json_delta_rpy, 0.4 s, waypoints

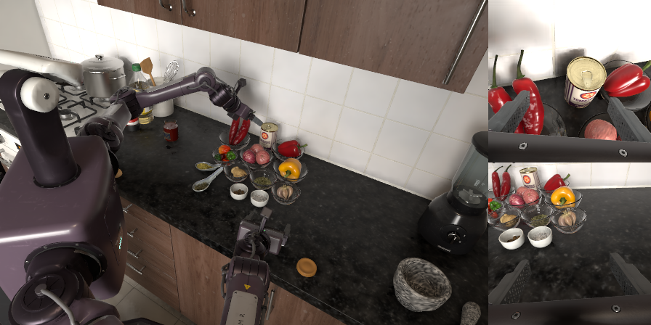R 517 40 120, 51 76 -41, 83 -56 0, 97. L 594 556 165, 66 33 -67, 46 -89 2, 97. Camera 267 -521 792, 22 76 -61, 97 -24 6

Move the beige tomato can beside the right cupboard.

{"right": {"position": {"x": 1.5, "y": -2.3, "z": -0.4}}, "left": {"position": {"x": 49.7, "y": -26.3, "z": 3.3}, "rotation": {"roll": 0.0, "pitch": 2.8, "yaw": 2.5}}}
